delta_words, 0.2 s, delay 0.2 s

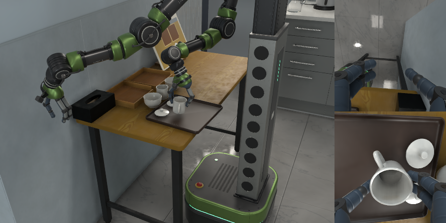R 42 751 1471, -10 99 3, -89 -11 44, 57, tips 0 -37 145, 12 38 147, -12 37 146. L -450 655 1183, 4 100 2, -87 2 49, 52, tips 0 36 145, 12 -33 146, -12 -33 146. Base. Camera 826, -1 48 88, 100 3 0

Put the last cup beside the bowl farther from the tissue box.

R right 16 up 2 away 35 tipaway 2 ccw 19 tipleft 6 close 15t500518496i500486498m500487498 L right 0 open 1t500500500i500500500m500500500 B500500500
